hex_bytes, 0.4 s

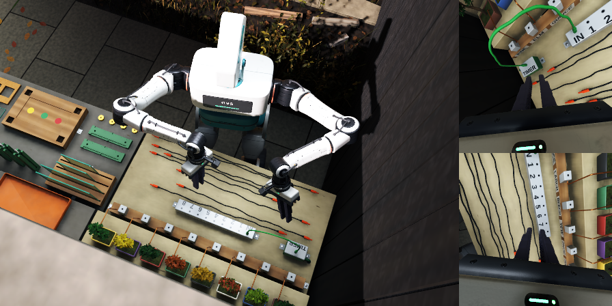R -101 1597 550, -1 97 -25, -64 -20 -74, 19. L 249 1612 415, 19 85 -48, -64 48 60, 19. Base. Camera 1793, 1 92 39, 100 -2 0

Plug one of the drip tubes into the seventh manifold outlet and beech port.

58E92C7E984661E693DA984D8DD9127606C1B68DA9800800800
